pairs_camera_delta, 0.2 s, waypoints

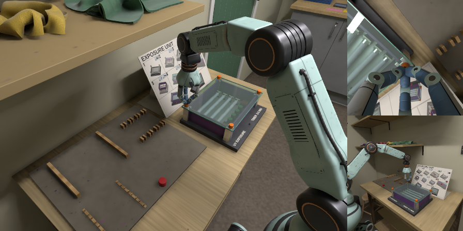R 55 -65 924, -1 75 66, -94 -24 26, 0, tips 0 -7 148, 6 4 148, -7 4 147. Base. Camera 690, 2 -75 -66

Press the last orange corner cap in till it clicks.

position x=-1 y=+5 z=+4 rotation rx=+0.5 ry=-0.3 rz=+0.3 thumb thumb_x=+0 thumb_y=+5 thumb_z=-3 index index_x=-6 index_y=-3 index_z=-4 middle middle_x=+6 middle_y=-4 middle_z=-3 | base forward=+0 left=+0 turn_left=+0.0
